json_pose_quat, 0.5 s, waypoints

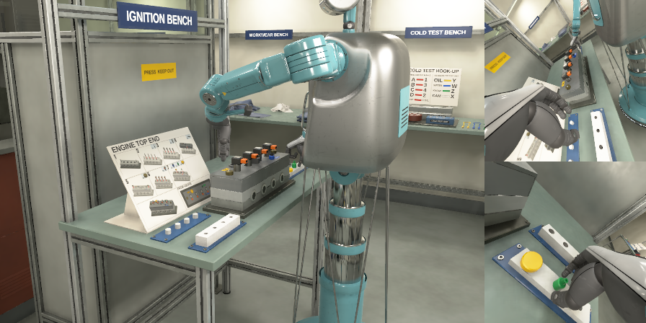R 358 -394 44, 0 0 -100, 100 0 0, 20, tips 16 23 124, 16 71 126, 6 43 74. L 270 397 265, 0 0 -100, -50 87 0, 32, tips 16 -23 124, 24 -70 125, 6 -70 125. Base. Camera -383 1492 572, 46 -85 -25, -88 -47 0
{"right": {"position": [0.358, -0.394, 0.044], "rotation": [0.002, -0.708, -0.706, 0.002], "gripper": 0.020, "thumb": [0.016, 0.023, 0.124], "index": [0.016, 0.071, 0.126], "middle": [0.006, 0.043, 0.074]}, "left": {"position": [0.270, 0.397, 0.265], "rotation": [0.002, 0.258, -0.966, 0.002], "gripper": 0.032, "thumb": [0.016, -0.023, 0.124], "index": [0.024, -0.070, 0.125], "middle": [0.006, -0.070, 0.125]}, "base": [0.000, 0.000, 0.000]}

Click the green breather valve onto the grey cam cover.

{"right": {"position": [0.358, -0.394, 0.045], "gripper": 0.008, "thumb": [0.015, 0.031, 0.124], "index": [0.015, 0.063, 0.125]}, "left": {"thumb": [0.016, -0.024, 0.124], "middle": [0.006, -0.071, 0.125]}}
